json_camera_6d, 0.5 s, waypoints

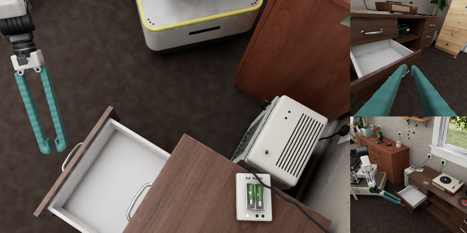R -402 94 1107, 15 93 33, -98 18 -5, 18. Camera 1486, 1 -27 -96
{"arm": {"position": [-0.402, 0.094, 1.107], "rotation": [0.104, 0.321, -0.941, -0.983, 0.179, -0.048], "gripper": 0.018}}

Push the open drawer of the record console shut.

{"arm": {"position": [-0.384, 0.113, 1.136], "rotation": [0.104, 0.325, -0.940, -0.984, 0.169, -0.051], "gripper": 0.018}}
